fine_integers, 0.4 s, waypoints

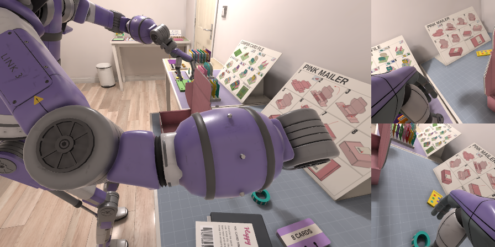R 555 -386 869, 0 -1 -100, 72 70 0, 67, tips 15 6 124, 21 88 125, 4 88 125, -13 88 122. L 501 163 935, 3 -26 -96, -97 23 -9, 32, tips 15 -23 125, 21 -70 125, 4 -70 125, -13 -71 122. Base. Camera 283 -606 1214, 23 79 -56, 97 -26 3
55538,-38621,86875,12198,28915,-78,6684,1500,594,12390,2093,8765,12526,354,8791,12517,-1290,8836,12168,50088,16253,93524,18336,-23499,3420,3218,1501,-2320,12479,2125,-7044,12522,376,-7031,12510,-1263,-7119,12179,0,0,0

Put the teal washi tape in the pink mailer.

56523,-39109,79318,11916,28981,-12,6707,1504,584,12390,2089,8827,12520,357,8810,12520,-1286,8855,12168,50092,16270,93496,18336,-23499,3419,3203,1512,-2328,12480,2127,-7025,12518,425,-7040,12582,-1265,-7114,12182,3,1,2
